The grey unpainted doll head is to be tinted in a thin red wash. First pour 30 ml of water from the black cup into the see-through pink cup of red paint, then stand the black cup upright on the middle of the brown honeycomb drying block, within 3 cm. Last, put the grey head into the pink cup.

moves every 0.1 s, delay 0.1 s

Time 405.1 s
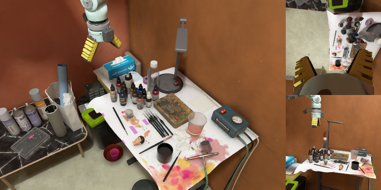C544 R462598406500600499570500571087e425543422

hold
R502500499500502500500
R504499497501504499500e506493503
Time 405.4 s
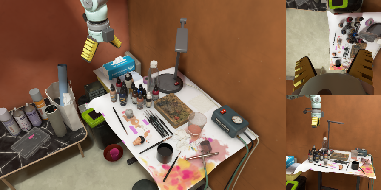C544 R462598406500600499570500571087e425543422

R507499494502508499500e510491503
R508498491503511499500
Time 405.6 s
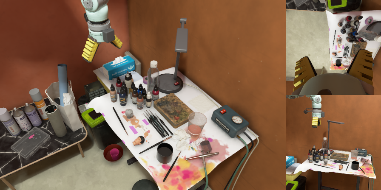C544 R463598405501600501574499567087e427541423

R511498489503515499500
R513497488504517498500
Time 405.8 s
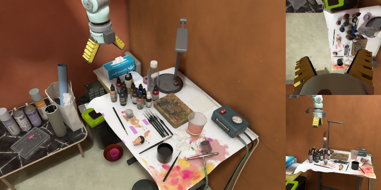C544 R465598403502600502579498562087e428541423

R514497487504518497500
R513496486504518497500
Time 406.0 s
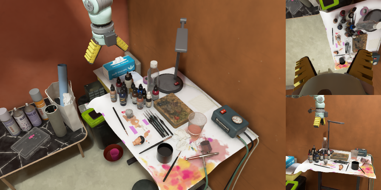C544 R467597401503600505586495551087e432541422

R513497486504518498500e514504491
R513497486504518498500e513508489
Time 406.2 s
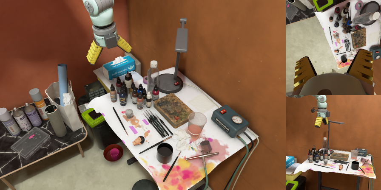C544 R471596397507600507593491537087e437540420

R513497487504518498500e512509488
R514497487504518498500e512507488
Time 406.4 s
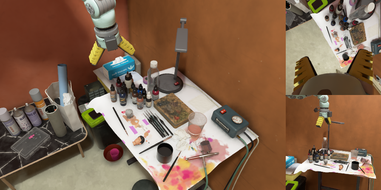C544 R473596394509599509596489525087e439542418

R514497486504518498500e512506488
R513497486504518498500e512502490
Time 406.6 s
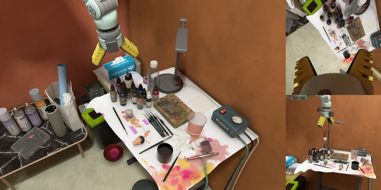C544 R476595392512599511598487512087e442544415

R513497486504519498500
R514497487504519498500
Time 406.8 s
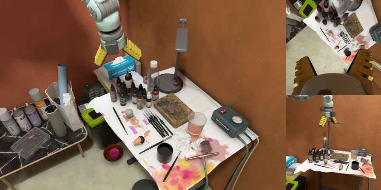C544 R478595390514598511599486502087e443544414

R513497487504518498500e511501490
R513497487504517498500e509502490
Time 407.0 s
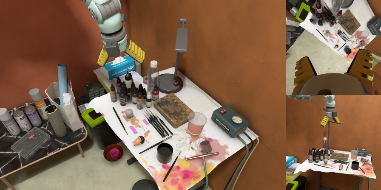C544 R482594386518598512598484485087e447543412

R513497486504518498500
R514497487504518497500
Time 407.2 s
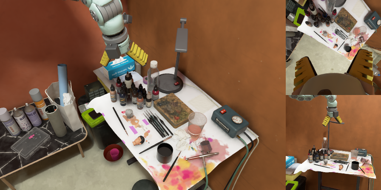C544 R484594384521597513595484472087e449543410

R513497486504518497500e509500490
R513497486504518498500e507502490
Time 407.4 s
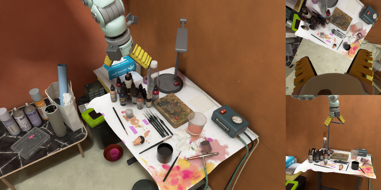C544 R487593381524596513590483460087e451542408

R514496486504518498500e508501490
R514496487504518498500e507501491
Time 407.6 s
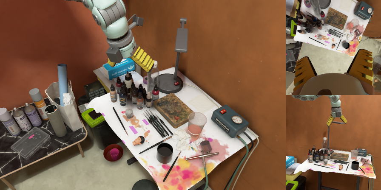C544 R490592378527596512584483448087e453543406

R513497487504518498500e508500491
R513498487504518498500e507500492
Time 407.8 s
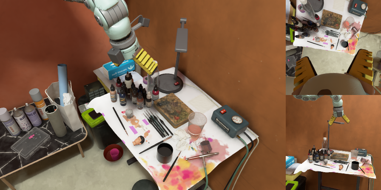C544 R492592375530595511576483438087e455543404

R513497487504518497500e506500492
R513497486504519497500e506500492
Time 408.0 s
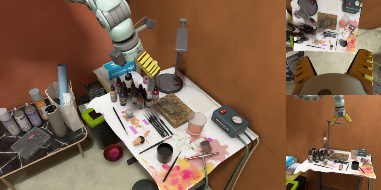C544 R495591373533594510568484428087e456543402

R513497486504519498500e506500492
R513497486504518498500e506501491
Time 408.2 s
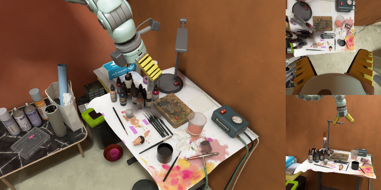C544 R498591370536593508557485419087e458543400

R513497487504517498500e505502491
R513497487504518498500e505503491
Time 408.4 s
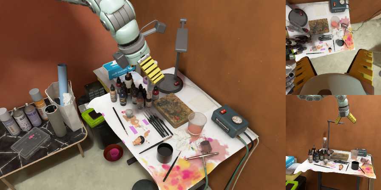C544 R500590367538592506546487412087e459543398

R513497486504518498500e505501492
R513496485504518497500
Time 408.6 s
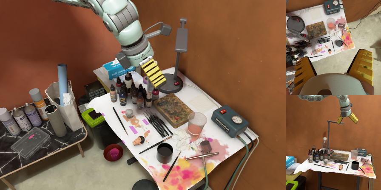C544 R502590365539592505537489408087e460544397

R514496486504518497500
R513497487503519498500e506501493
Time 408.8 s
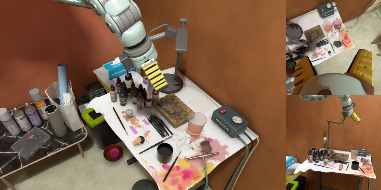C544 R506589361542591502522491403087e462543395

R513497487504519498500e505502492
R512497487504518498500
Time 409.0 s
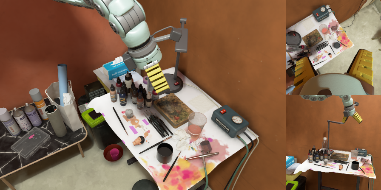C544 R508588360542591499512493401087e462543394

R513497487504517498500
R511498488503516498500e505501492
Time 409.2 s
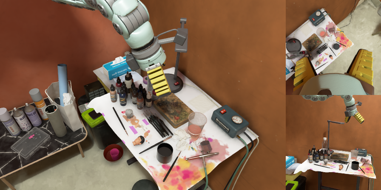C544 R511588356544590496497497400087e465543392

R509498490502513498500e503504493
R506498493502509499500
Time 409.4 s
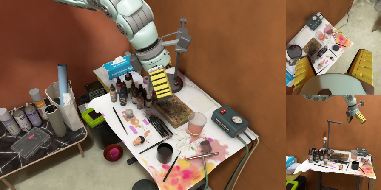C544 R513587354544589493486499401087e465543390

R504499497501505499500
hold
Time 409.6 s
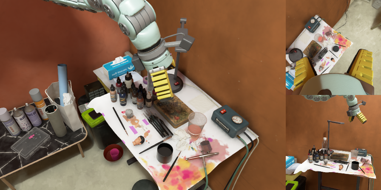C544 R514587353544589492482500402087e466543389

hold
R500500500500500500500
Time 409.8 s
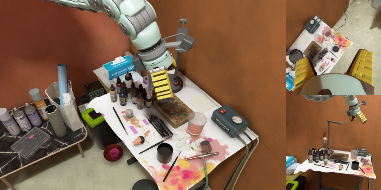C544 R514587353545589491482500402087e466543390

hold
hold
R500503500
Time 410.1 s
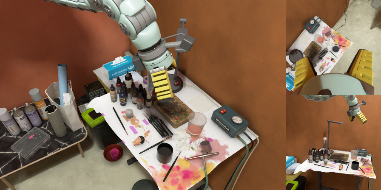C544 R514587353544589492482500402087e466543389

R500507500e500507500
R500512500e500512500
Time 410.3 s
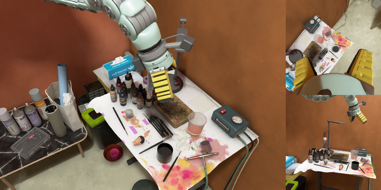C544 R514588353544589492482500402087e466543389

R500516500e500517500
R500519500e500519500
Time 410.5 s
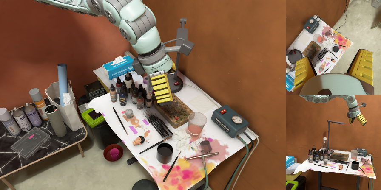C544 R514591353544589492482500402087e466546389

R500524500e499523500
R500527500e499524499
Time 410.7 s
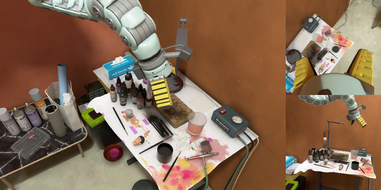C544 R514595353544589492482500402087e466550389

R500523500e500522499
R500519499e500520500
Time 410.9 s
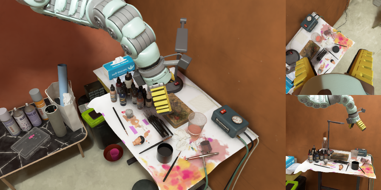C544 R514602353544589492482500402087e465557389

R500519500e500520500
R500520500e500520500
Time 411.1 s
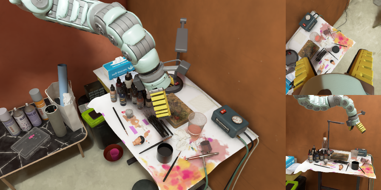C544 R514605353544589492482500402087e465561389

R500520500e500520500
R500520499e500520500
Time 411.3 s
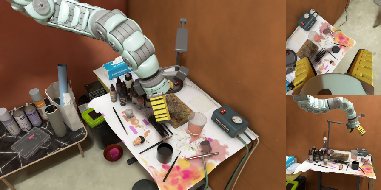C544 R514609353544589492482500402087e465563389

R500521500e500520500
R499519500e500519500
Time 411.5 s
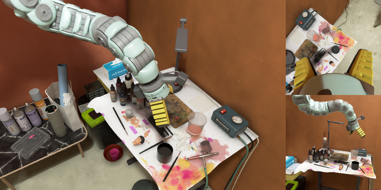C544 R514614353544589492482500402087e465569389

R500518500e500519500
R500519500e500520500
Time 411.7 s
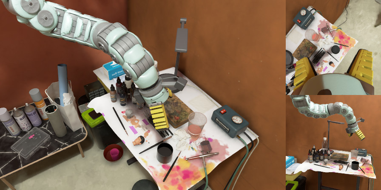C544 R514617353544589492482500402087e465573389

R500520500e500520500
R500520500e500520500
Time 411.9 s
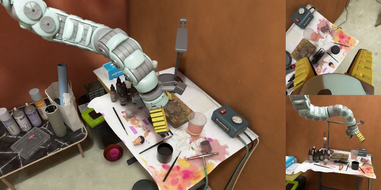C544 R514622353544589492482500402087e465577389

R500520500e500520500
R500520500e500520500
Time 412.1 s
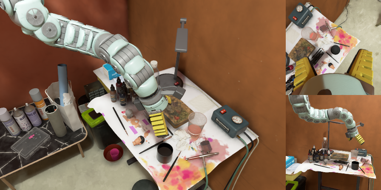C544 R514626353544589492482500402087e465581389

R500520500e500520500
R500520500e500520500
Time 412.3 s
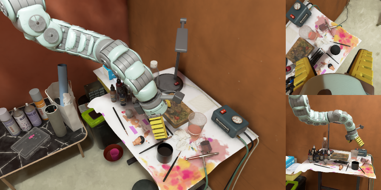C544 R514630353544589492482500402087e465585389

R500519500e500520500
R500519500e500519500
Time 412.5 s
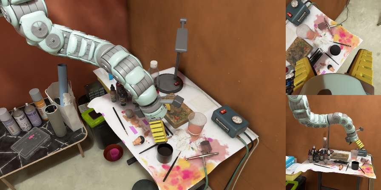C544 R514633353544589492482500402087e465587389

R500518500e501518500
R500519500e500519500
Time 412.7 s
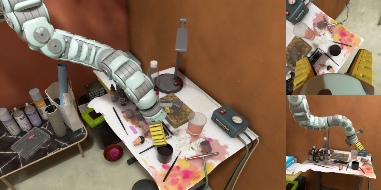C544 R514638353544589492482500402087e465593389

R500520500e500520500
R500521500e500521500
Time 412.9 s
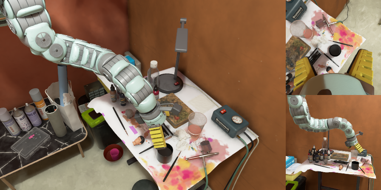C544 R514642353544589492482500402087e465597389

R500520500e500520500
R500519500e500519500
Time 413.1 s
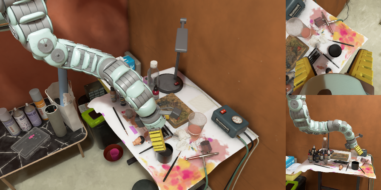C544 R514646353544589492482500402087e465601389

R500518500e500518500
R500518500e500519500
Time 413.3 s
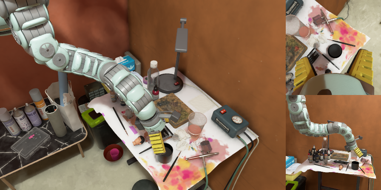C544 R514650353544589492482500402087e465605389

R500517500e501518500
R500513500e502517501
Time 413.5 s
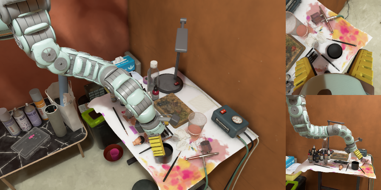C544 R514653353544589492482500402087e465609389

R500508499
R500503500
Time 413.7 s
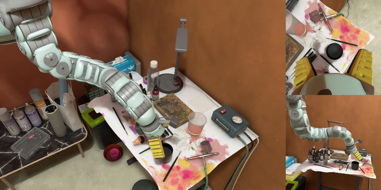C544 R514655353544589491482500402087e466611389

hold
hold
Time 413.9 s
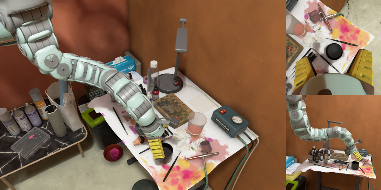C544 R514655353545589491482500402087e466611389

hold
hold
R501502500
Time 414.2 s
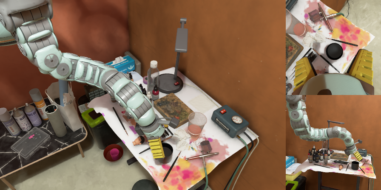C544 R514655353544589492482500402087e466611389

R502506500
R503512499
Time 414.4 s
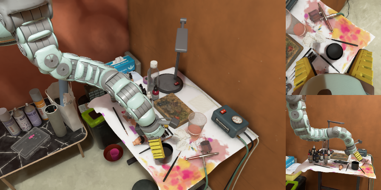C544 R515656353544589492482500402087e466611389

R504518498
R505523498
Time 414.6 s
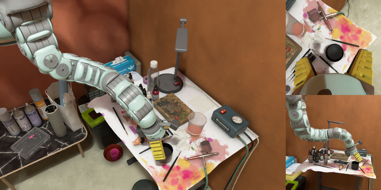C544 R515659353544589491482500402087e466613388

R504524500
R503520499500500500487
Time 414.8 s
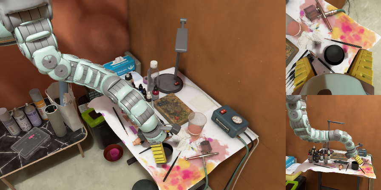C544 R517664352544589491482500402087e465615387

R502517501
R501513499
